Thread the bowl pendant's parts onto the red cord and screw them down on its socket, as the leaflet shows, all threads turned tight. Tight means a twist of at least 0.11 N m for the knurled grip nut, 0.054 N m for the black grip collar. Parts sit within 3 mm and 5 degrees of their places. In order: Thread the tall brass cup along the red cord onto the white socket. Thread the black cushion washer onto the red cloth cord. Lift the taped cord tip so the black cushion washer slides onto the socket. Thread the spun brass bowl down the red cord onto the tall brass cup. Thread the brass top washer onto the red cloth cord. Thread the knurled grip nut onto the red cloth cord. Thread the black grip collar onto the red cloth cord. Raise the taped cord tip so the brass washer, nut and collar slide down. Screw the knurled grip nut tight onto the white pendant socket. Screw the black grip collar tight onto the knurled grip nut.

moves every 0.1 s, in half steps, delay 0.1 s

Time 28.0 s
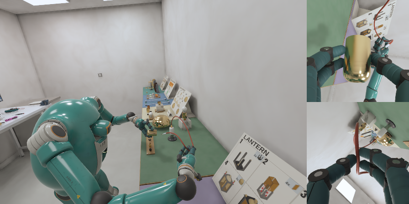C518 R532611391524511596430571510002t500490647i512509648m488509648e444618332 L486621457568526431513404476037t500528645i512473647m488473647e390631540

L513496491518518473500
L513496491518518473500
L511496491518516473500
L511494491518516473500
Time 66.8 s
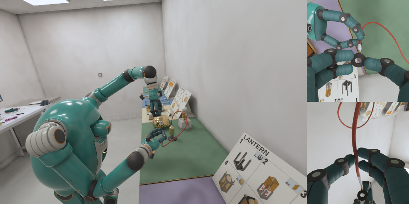C518 R502599416549496587413503549002t500488646i512507648m488507648e414647374 L501577419512598486529510595014t500518630i512487631m488486630e457526493

R500500500 L502524500
L502522496
L504528496
L504520496
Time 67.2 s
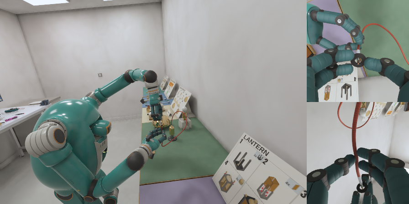C518 R502599416549496587413503549002t500488646i512507648m488507648e414646374 L501583419512598485529511595014t500518630i512487631m488486630e457528494

L502514498
L500512498
L500512498
L502508498
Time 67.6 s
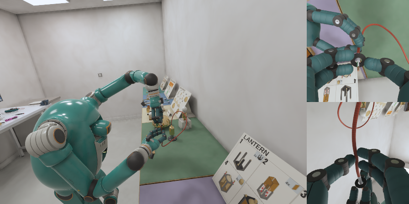C518 R502599416549496587413503549002t500488646i512507648m488507648e414646374 L501586419512598485529511595014t500518630i512487631m488486630e458530493

hold
L500500500
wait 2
Lt500497498i500503498m500502500
L500506500
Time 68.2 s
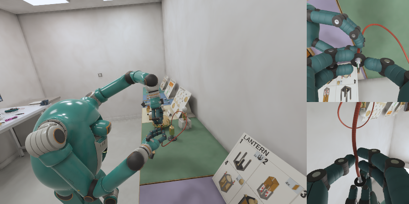C518 R502599416549496587413503549002t500488646i512507648m488507648e414646374 L502587419512598485529511595014t500518630i512487631m488486630e458530493

L502518498
L504526496
L504528496
L502522498t500499499i500502499m500501499
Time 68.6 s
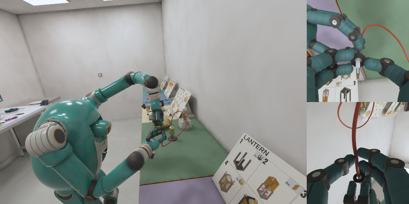C518 R502599416549496587413503549002t500488646i512507648m488507648e414646374 L502590418512598485529511595014t500518630i512487631m488486631e459532493

Lt500500501i500501500m500501500
L500502500t500502500i500498500m500498500
Lt500503500i500497500m500497500
Lt500505500i500495500m500495500
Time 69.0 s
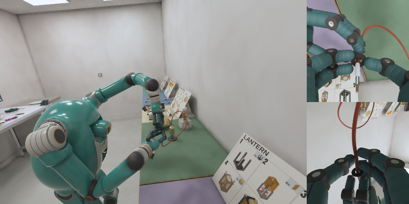C518 R502599416549496587413503549002t500488646i512507648m488507648e414646374 L502593418512598485529511595015t500518630i512487631m488486631e460533493

Lt500507500i500491500m500491500
Lt500505500
Lt500502500
hold
